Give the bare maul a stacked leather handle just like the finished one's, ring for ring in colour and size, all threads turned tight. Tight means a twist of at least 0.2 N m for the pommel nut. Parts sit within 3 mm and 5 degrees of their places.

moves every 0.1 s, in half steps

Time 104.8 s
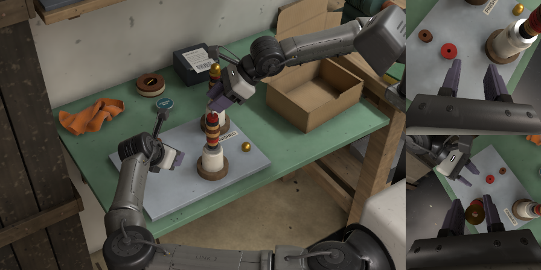C544 R503733522430571492488500599033e616690531 L478773517539570559583500445039e465733408

R481504499
R488508499
R496512499
R500518500
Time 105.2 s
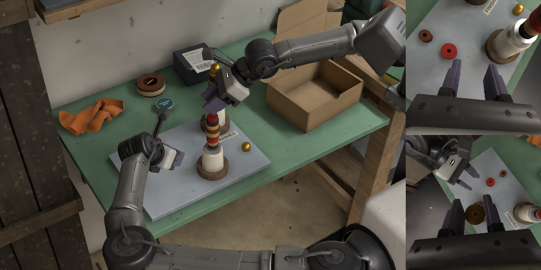C544 R500734522430571492489500599033e614692530 L478773517539570559583500445039e465733408

R502526501
R502530501
R500520500
hold
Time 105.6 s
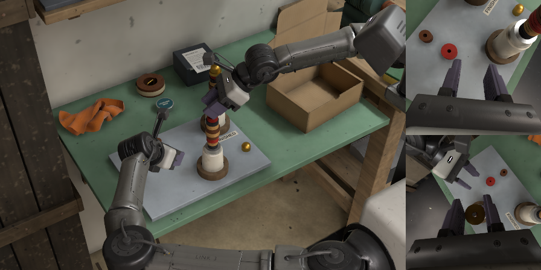C544 R500738522429570492489500599033e614693531 L478773517539570559583500445039e465733408

R501516498501500498500
hold
hold
R501504498
